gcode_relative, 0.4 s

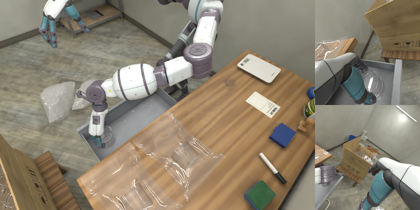R 854 67 1142, 0 0 -100, 100 0 0, 119, tips 21 -14 152, 30 130 154, 6 130 155. L 955 294 747, -10 -10 -99, -70 -69 14, 86, tips 21 -8 154, 29 -115 157, 5 -114 154. Camera 1011 772 1544, -39 -43 -81, -75 67 1

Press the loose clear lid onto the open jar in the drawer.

T1 G91 G1 X-0.1 Y0.5 Z0.0
T2 G91 G1 X-4.3 Y-4.1 Z-4.1 A4.3 B-4.5 C-0.3 S71.3
